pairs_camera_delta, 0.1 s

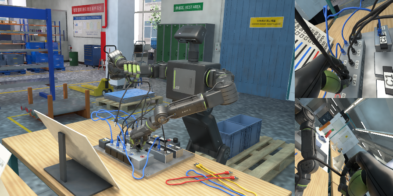R -58 -69 1216, 16 91 -39, 56 -41 -72, 0, tips 17 34 107, 20 49 108, 6 45 63, -10 43 56, -22 42 51. L -41 236 1296, -2 91 41, 98 9 -17, 4, tips 15 -36 125, 24 -60 126, 6 -50 123, -10 -42 57, -22 -41 52. Base. Camera 612, 3 -97 -23

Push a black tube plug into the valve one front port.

R: position x=+0 y=+1 z=+0 thumb thumb_x=+1 thumb_y=+11 thumb_z=-6 index index_x=+2 index_y=-10 index_z=-7 middle middle_x=+0 middle_y=+0 middle_z=+0 ring ring_x=+0 ring_y=+0 ring_z=+0 little little_x=+1 little_y=-1 little_z=+0 | L: position x=+0 y=-1 z=+0 grip=-4 thumb thumb_x=+1 thumb_y=-3 thumb_z=-1 index index_x=-1 index_y=+5 index_z=-1 middle middle_x=+1 middle_y=-2 middle_z=+1 ring ring_x=+0 ring_y=+0 ring_z=+2 little little_x=+1 little_y=+0 little_z=+1 | base forward=+0 left=+0 turn_left=+0.0
